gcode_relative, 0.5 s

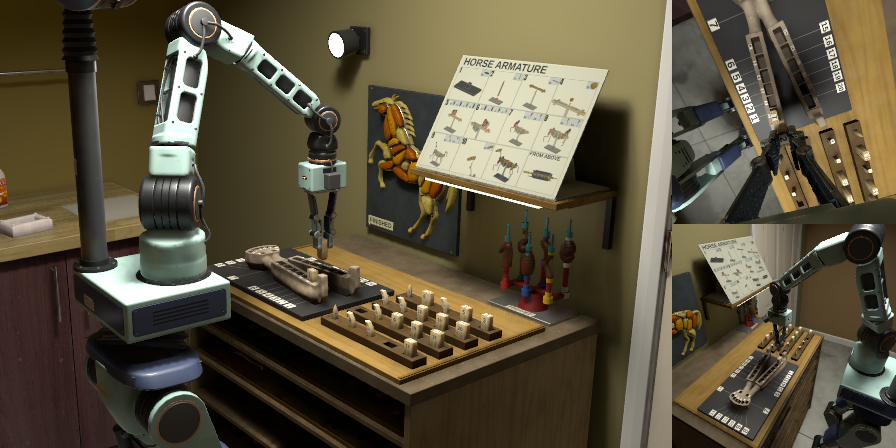R 430 45 176, 0 0 -100, 100 -5 0, 16. Base. Camera -711 -1538 767, 57 77 -27, 80 -60 1

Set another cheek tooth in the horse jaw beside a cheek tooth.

G91 G1 X-10.0 Y43.4 Z-41.7 A-0.3 B0.5 C-1.1 S0.0
